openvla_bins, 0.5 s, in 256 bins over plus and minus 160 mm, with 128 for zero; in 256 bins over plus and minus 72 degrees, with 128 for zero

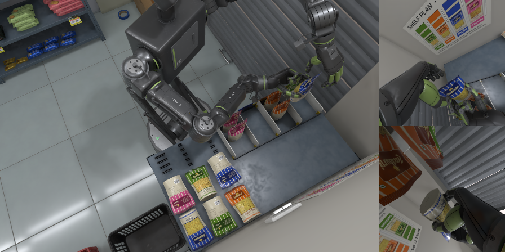R 443 -143 1031, 69 48 -54, 68 -67 28, 62, tips 16 9 125, 24 85 125, 6 86 126, -10 40 65, -21 39 59. L 448 -174 935, 2 33 94, -64 -72 27, 60, tips 15 -10 124, 21 -84 125, 4 -84 125, -13 -85 122, -28 -88 109. Base. Camera 1170, -4 -39 -92

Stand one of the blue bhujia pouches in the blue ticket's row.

128 128 128 128 128 128 159 128 128 128 128 128 128 128 128 128 128 128 128 128 128 128 127 138 163 128 128 128 162 128 128 128 128 128 128 128 128 128 128 128 128 128 128 128 128 128 128
